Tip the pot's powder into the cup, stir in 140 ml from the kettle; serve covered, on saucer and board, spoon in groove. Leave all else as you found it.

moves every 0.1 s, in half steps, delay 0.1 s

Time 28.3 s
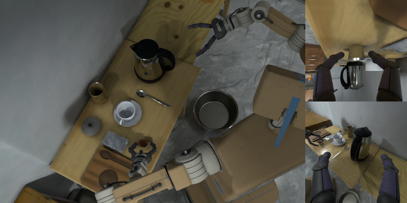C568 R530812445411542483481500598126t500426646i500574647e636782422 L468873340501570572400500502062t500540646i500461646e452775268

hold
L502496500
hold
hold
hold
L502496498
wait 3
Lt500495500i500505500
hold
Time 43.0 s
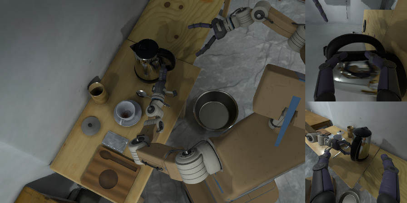C568 R531813445411542483481500598126t500426646i500574647e636782422 L495848430521500598507600498043t500530646i500471646e472812318

L510496543t500501501i500498501
L509496539500498502500
L509496535
L506496521
Li500498500
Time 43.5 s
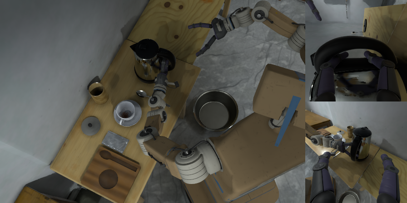C568 R531812445411542483481500598126t500426646i500574647e636782422 L498848441521500598506600499040t500529646i500472647e481813328

hold
hold
Lt500511500i500486500
Lt500523500i500470499
L502494498500500500500t500522500i500465498
L502492500t500517499i500466496
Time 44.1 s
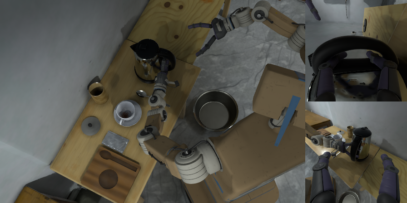C568 R531813445411542483481500598126t500426646i500574647e636782422 L498849442521500598507600498057t500539647i500466647e481813328

Lt500514498i500466494
L502490498t500515498i500465493
Lt500516498i500462492
L502492498t500517497i500460490
Lt500519496i500457489
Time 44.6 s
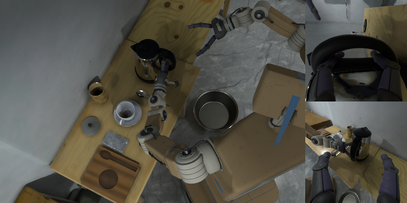C568 R531812445411542483481500598126t500426646i500574647e637782422 L498849442521500598508600498068t500546647i500461648e481813328

L502488498t500520496i500455488
L502476498t500522495i500453486
L502462498t500523496i500451485
L502454498t500523495i500449484
L502454498t500524495
